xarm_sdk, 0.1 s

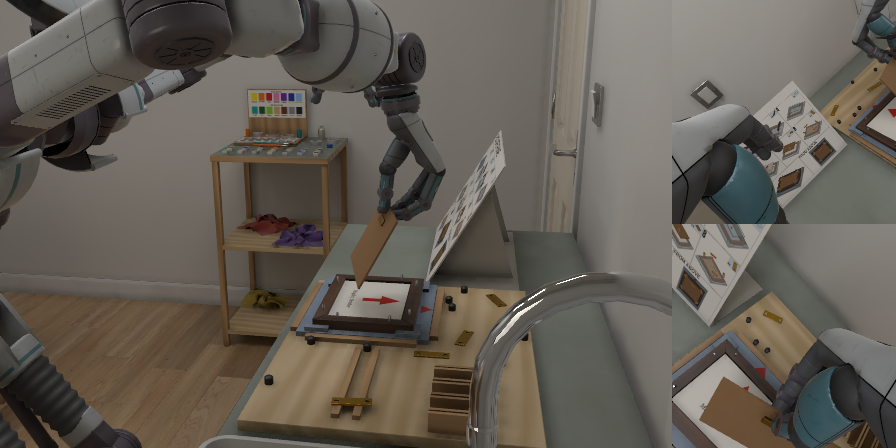R 707 76 233, -45 -14 -88, 86 20 -47, 0, tips 21 48 153, 29 66 155, 6 67 154. L 553 475 371, 0 1 -100, -97 25 0, 119, tips 21 14 152, 30 -130 154, 6 -130 154. Base. Camera 855 -1153 574, -19 94 -29, 98 19 -2
right.set_servo_cartesian([706.7, 76.3, 233.3, -152.2, 1.5, 104.1])
right.set_gripper_position(0)
right.move_thumb(21.3, 47.8, 152.8)
right.move_index(29.2, 66.3, 154.7)
right.move_middle(5.7, 66.8, 154.5)
left.set_servo_cartesian([552.6, 474.9, 370.8, -179.9, 0.3, -104.6])
left.set_gripper_position(850)
left.move_thumb(21.4, 13.5, 151.9)
left.move_index(29.9, -129.6, 153.6)
left.move_middle(5.8, -130.1, 154.5)
base.move(0.0, 0.0, 0.0)

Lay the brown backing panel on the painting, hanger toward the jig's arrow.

right.set_servo_cartesian([692.5, 105.4, 198.8, -149.1, 2.0, 95.7])
right.move_thumb(23.4, 66.0, 146.4)
right.move_index(28.9, 53.3, 149.6)
right.move_middle(6.2, 60.1, 151.4)
left.set_servo_cartesian([552.8, 474.8, 370.5, -179.9, 0.3, -104.6])
base.move(-0.1, -0.1, 0.0)
